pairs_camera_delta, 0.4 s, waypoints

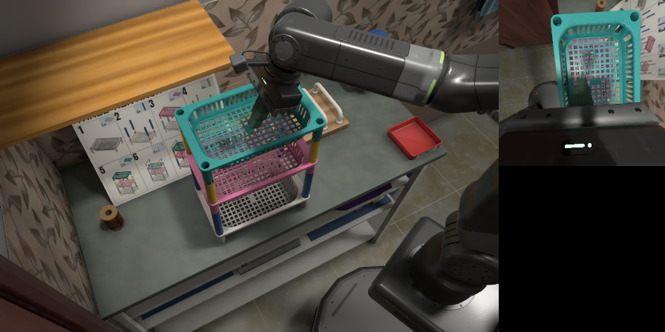R 12 -89 767, -33 60 73, -42 -79 45, 0. Camera 1000, -2 -55 -83

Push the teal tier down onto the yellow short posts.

position x=-20 y=-10 z=+44 rotation rx=-0.5 ry=+7.1 rz=-3.6 grip=+1
